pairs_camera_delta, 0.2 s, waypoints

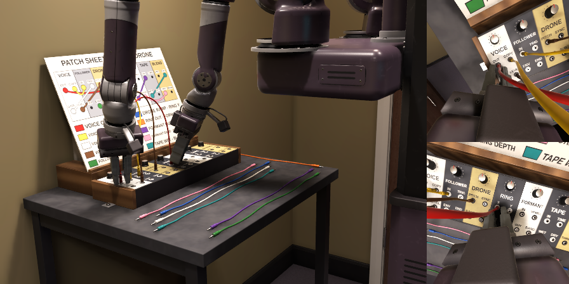R -95 39 1299, -36 89 30, 20 -24 95, 15. L -213 81 1147, -7 85 52, 95 -11 30, 15. Base. Camera 409, -3 -97 -24

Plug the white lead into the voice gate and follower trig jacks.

R: position x=+10 y=-4 z=-3 | L: position x=+4 y=-2 z=-13 | base forward=+0 left=+0 turn_left=+0.0
